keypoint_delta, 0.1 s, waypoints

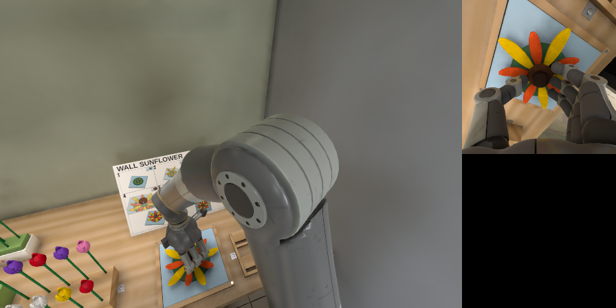R -149 687 334, 4 100 -4, 71 -6 -70, 43, tips 0 -34 175, 30 31 178, 0 33 178, -30 31 178. Base. Camera 752, 0 60 80, 100 0 0

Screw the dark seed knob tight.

R500499495483501480523500531t500499500i500500500m500499499r500500500 B500500500
